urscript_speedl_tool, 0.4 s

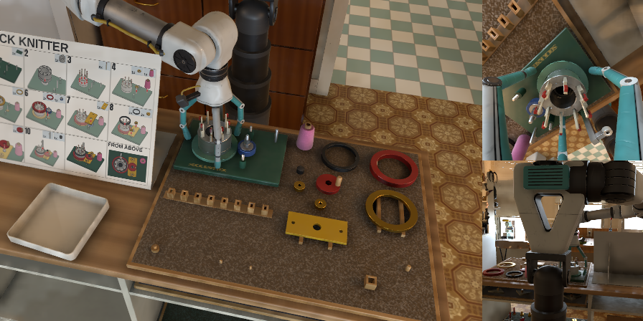R -36 744 763, 0 100 0, -15 0 99, 124, tips 0 -68 199, 59 34 199, -59 34 199. Base. Camera 1583, 3 72 69, 100 -4 0

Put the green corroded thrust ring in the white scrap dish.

speedl(in_tool([0.000, -0.001, 0.002, 0.00, 0.00, 0.00]), a=5)
rq_move(80)
set_thumb([0.000, 0.009, 0.000])
set_index([-0.007, -0.003, -0.001])
set_middle([0.008, -0.003, 0.000])
set_base([0.000, 0.000, 0.000])
